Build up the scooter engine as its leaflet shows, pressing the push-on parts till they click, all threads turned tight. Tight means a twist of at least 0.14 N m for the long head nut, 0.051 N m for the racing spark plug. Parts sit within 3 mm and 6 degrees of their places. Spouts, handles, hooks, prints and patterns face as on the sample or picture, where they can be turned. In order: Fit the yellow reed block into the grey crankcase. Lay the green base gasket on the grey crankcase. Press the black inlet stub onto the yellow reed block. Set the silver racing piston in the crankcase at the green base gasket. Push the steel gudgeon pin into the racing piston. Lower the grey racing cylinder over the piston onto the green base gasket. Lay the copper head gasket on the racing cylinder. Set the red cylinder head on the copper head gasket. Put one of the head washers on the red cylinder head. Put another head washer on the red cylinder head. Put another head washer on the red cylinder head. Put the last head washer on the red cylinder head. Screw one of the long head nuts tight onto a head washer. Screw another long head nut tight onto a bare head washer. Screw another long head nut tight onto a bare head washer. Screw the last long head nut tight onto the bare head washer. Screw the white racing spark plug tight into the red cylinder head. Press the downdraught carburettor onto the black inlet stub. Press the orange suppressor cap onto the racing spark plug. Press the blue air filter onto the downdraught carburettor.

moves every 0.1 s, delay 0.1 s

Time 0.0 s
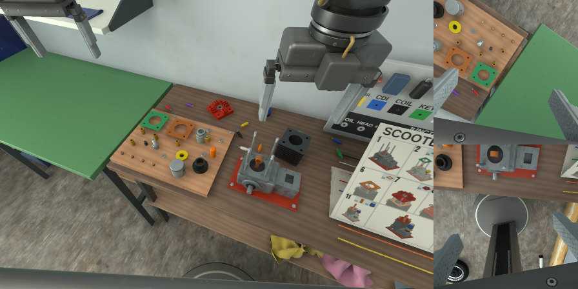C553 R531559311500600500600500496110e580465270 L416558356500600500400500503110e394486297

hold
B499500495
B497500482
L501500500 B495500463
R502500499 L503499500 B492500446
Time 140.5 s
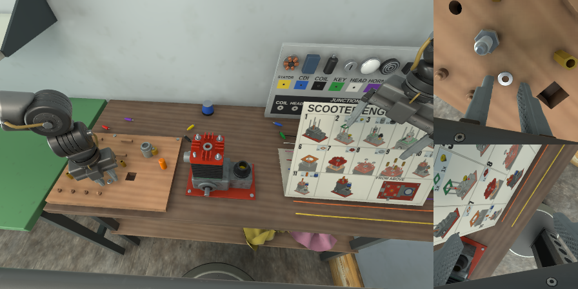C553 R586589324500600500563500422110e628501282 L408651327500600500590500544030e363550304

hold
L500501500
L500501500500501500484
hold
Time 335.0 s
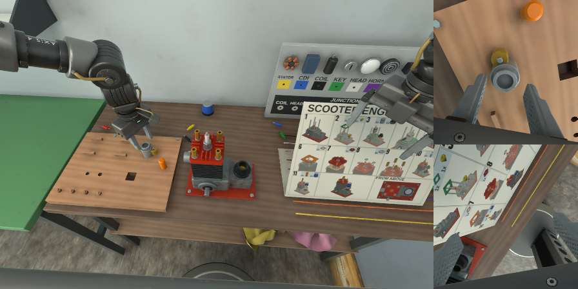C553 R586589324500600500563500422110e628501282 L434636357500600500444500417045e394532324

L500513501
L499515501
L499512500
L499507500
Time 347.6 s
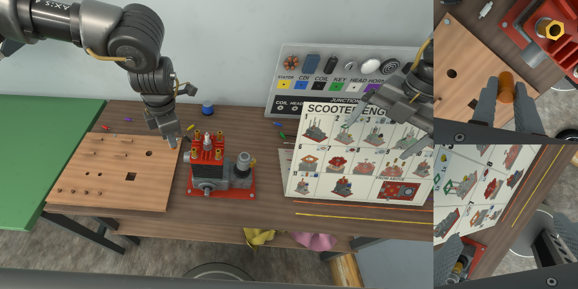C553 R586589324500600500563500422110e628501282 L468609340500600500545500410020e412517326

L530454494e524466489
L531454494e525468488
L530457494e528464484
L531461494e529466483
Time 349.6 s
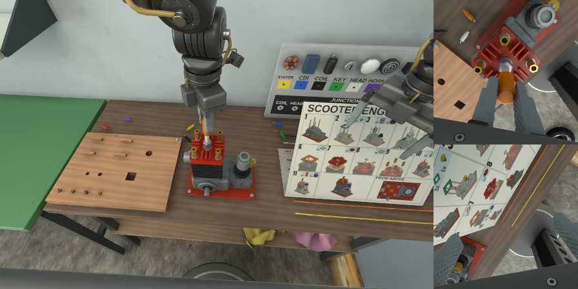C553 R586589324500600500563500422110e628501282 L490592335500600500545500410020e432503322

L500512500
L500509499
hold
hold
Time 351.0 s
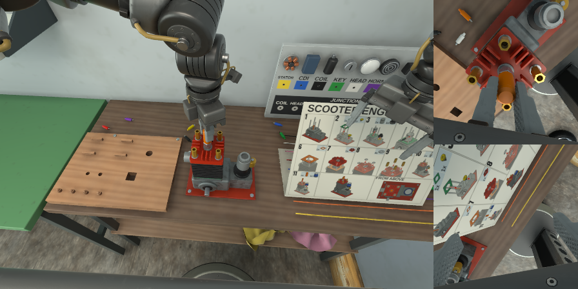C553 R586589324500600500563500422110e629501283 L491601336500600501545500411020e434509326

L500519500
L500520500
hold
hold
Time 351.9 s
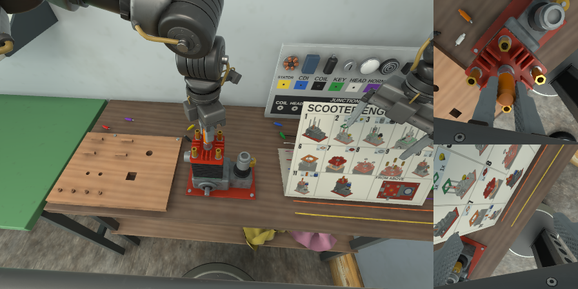C553 R586589324500600500563500422110e628501283 L491601336501600501545500411020e433509325

L500501500
hold
hold
hold
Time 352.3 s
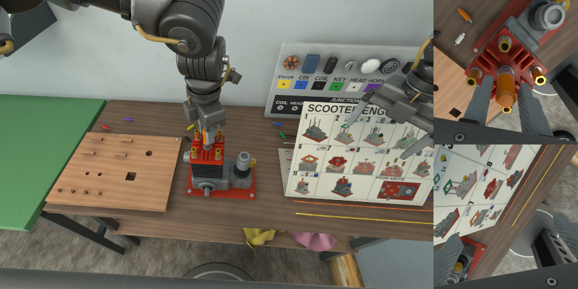C553 R586588324500600500563500422110e628501282 L490601335500600500545500411031e433509325

hold
L499489500
L499478500e497483491
L496469502
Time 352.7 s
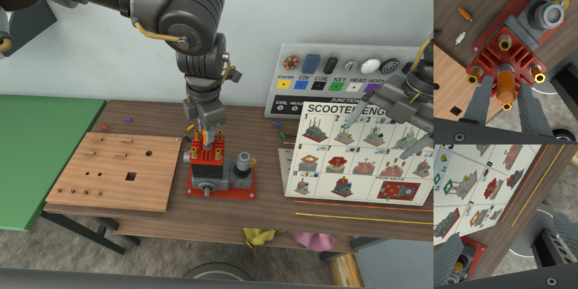C553 R586589324500600500563500422110e628501282 L490597335500600500545500411031e433506323

L490470504
L478478511
L468489516
L468497516
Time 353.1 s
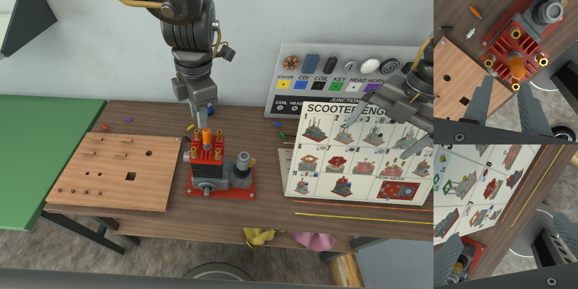C553 R586588324500600500563500422110e628501282 L482588340500600500545500411031e425501320

L476500512
L488500506
hold
hold
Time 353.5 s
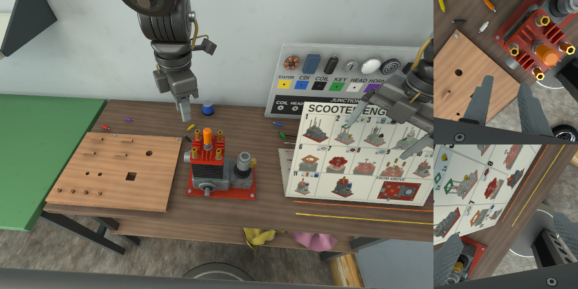C553 R586588324500600500563500422110e628501282 L476588342500600500545500411031e421501319

L500500500
hold
hold
hold
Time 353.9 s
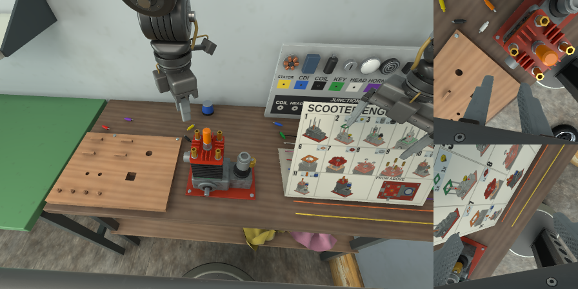C553 R586588324500600500563500422110e628501282 L476588342500600500545500411031e421501319

L500500500
hold
hold
L499501500
hold
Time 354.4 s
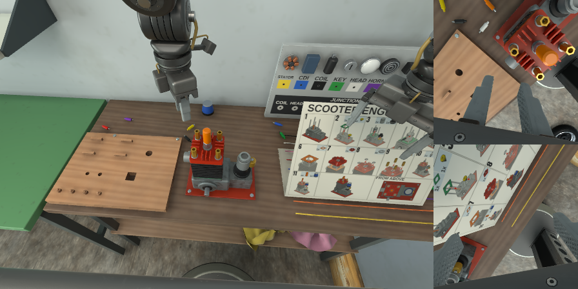C553 R586588324500600500563500422110e628501282 L476588343500600500545500411031e421501319

hold
B500500497
B500500486
B500500470
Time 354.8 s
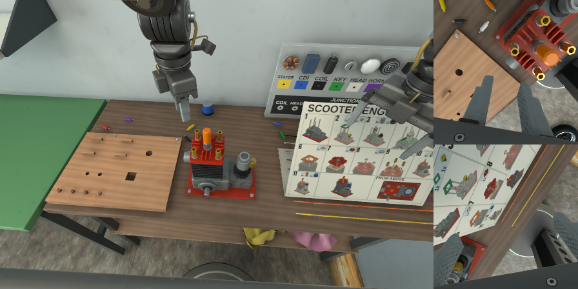C553 R586588324500600500563500422110e629501281 L476588343500600500545500411031e421501320

R502500499 L502499500 B500500453
L504499499500501500500 B500500441
B500500432
R501500499 B500500426
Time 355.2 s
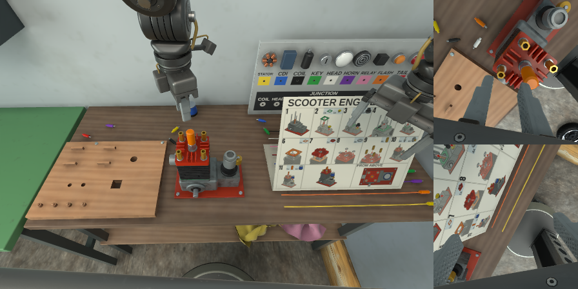C553 R587588324500600500563500422110e630501278 L476588343500600500544500410031e423501321

L500500500 B500500424
B500500425
R500500499 B500500432
B500500441
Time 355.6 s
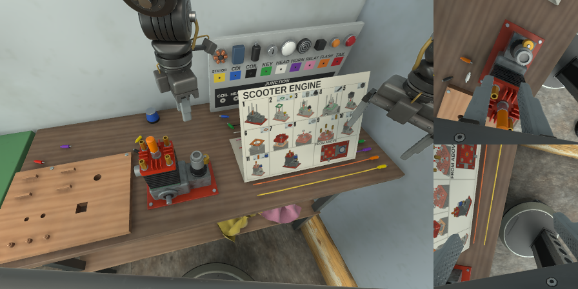C553 R587588324500600500563500422110e630501279 L476588343500600500544500410031e423501321

B500500454
R498499500 L498500500 B500500468
R497499501 L497500500 B500500485
L496500500
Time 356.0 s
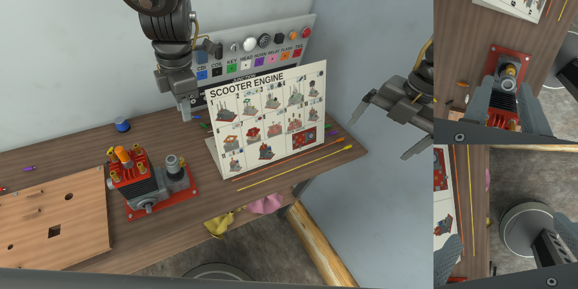C553 R586589324500600500563500422110e628501282 L476588343500600500544500410031e421501320

hold
hold
R500500500
hold
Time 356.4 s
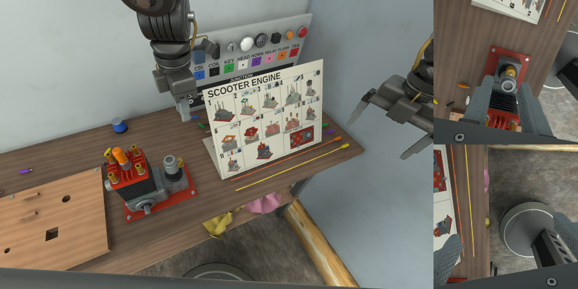C553 R587588324500600500563500422110e629501282 L476588343500600500544500410031e421501319

hold
hold
L491505505501499499528
L482511512502497497500
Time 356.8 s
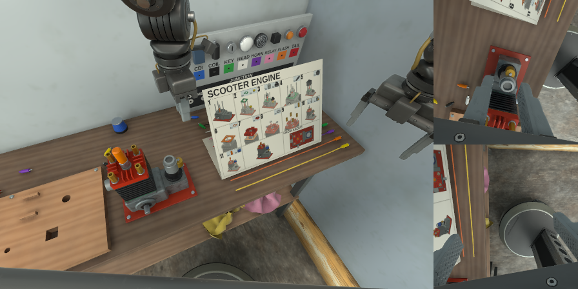C553 R586588324500600500563500422110e628501282 L476588343500600500544500410031e419501320

L470517519503496496500
L463521523503497496500
L458524526503497497500
L458524526503497497500
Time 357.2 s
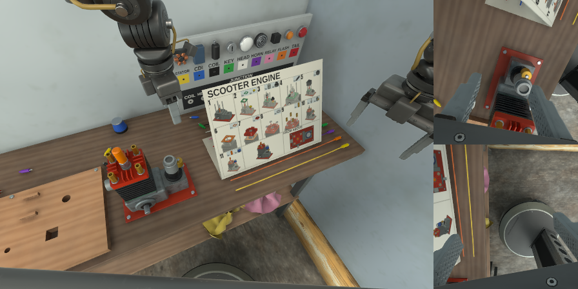C553 R586588324500600500563500422110e628501282 L463595350505600504548501412059e406509320

L459524526503496497500
L458524526503496496500
L459524527503497496500e471519495
L457524527503497496500
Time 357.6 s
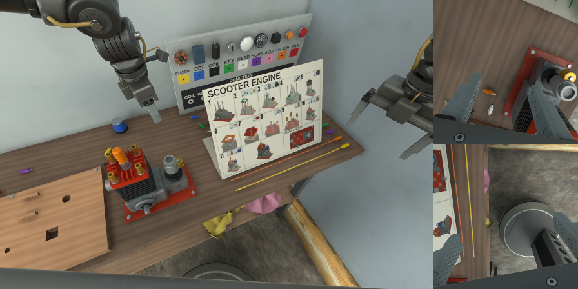C553 R586589324500600500563500422110e628501282 L446605361510599508553502415059e392517319

L459523527503497497500
L459524526503496497500
L459524526503496496500
L457524526503497496500
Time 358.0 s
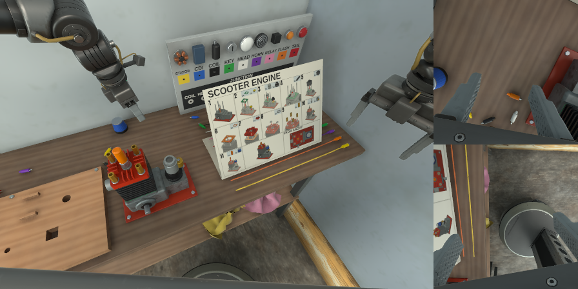C553 R586588324500600500563500422110e628501282 L429615372514598512557502418059e383526317

L457524527503497496500e484527497
L458524527503497496500e488528499
L459525526503496496500
L460525526503496497500
